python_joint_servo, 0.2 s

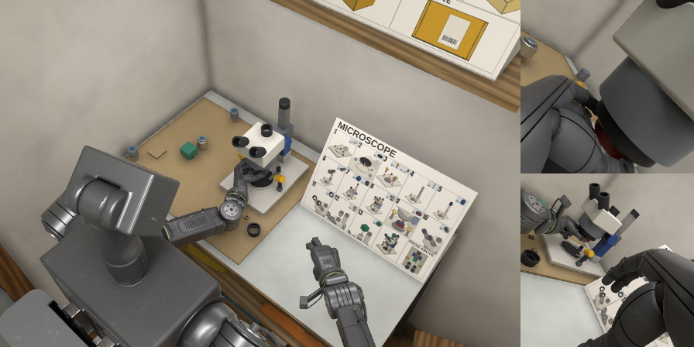R joints 23 63 -50 124 51 -23 5, 442 -129 156, 27 32 -91, 58 70 42, 64, tips 12 1 105, 20 77 105, 6 78 106, -8 34 56, -18 33 50. L joints 14 11 -27 72 99 45 10, 632 209 94, 97 -24 -5, -24 -97 -1, 30, tips 13 -10 104, 13 -69 105, 5 -37 58, -8 -34 52, -17 -33 47. Torso joints 775. Base. Camera -112 -426 1278, 47 40 -78, 64 -76 0
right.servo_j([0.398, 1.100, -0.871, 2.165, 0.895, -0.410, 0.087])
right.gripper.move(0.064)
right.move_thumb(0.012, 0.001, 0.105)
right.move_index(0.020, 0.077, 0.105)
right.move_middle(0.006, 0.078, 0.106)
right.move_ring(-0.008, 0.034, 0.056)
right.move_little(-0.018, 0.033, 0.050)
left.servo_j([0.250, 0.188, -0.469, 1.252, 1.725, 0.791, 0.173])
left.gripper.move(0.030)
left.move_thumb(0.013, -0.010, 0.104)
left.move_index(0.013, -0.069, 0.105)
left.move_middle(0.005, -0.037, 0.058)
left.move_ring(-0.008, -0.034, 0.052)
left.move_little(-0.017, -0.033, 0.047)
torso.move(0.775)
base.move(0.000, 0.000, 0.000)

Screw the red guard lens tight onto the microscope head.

right.move_thumb(0.012, 0.002, 0.105)
right.move_index(0.020, 0.078, 0.105)
right.move_little(-0.018, 0.033, 0.049)
left.servo_j([0.261, 0.147, -0.460, 1.223, 1.709, 0.850, 0.163])
left.gripper.move(0.015)
left.move_thumb(0.013, -0.023, 0.103)
left.move_index(0.014, -0.056, 0.104)
left.move_middle(0.005, -0.036, 0.056)
left.move_ring(-0.008, -0.034, 0.050)
left.move_little(-0.017, -0.033, 0.045)
